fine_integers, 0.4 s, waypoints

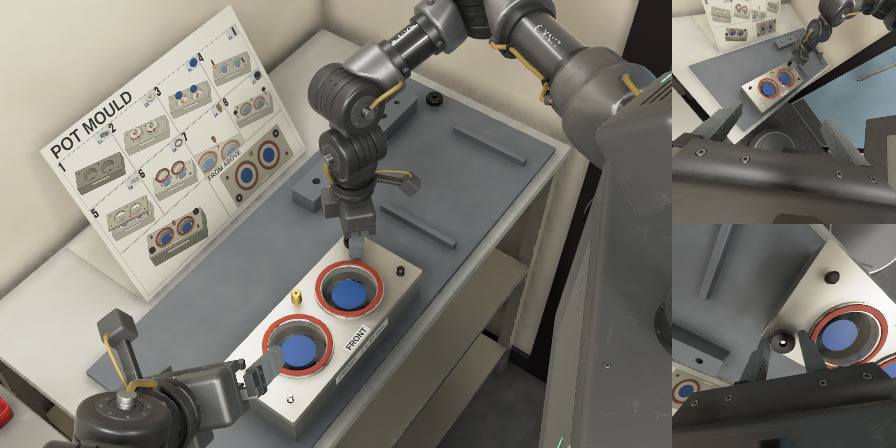R 430 -396 917, 0 0 -100, -43 90 0, 39. L 459 36 1233, -4 -75 -66, -92 -24 32, 110. Base. Camera 223 426 2001, 17 -61 -78, -97 -26 -1
42952,-39640,91676,-6929,30629,38,3932,45854,3576,123338,19597,-13038,5473,11000,0,0,0

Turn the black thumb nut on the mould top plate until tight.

42937,-39654,91640,-19682,24490,50,3931,45865,3544,123331,19597,-13038,5469,11000,-2,0,-4
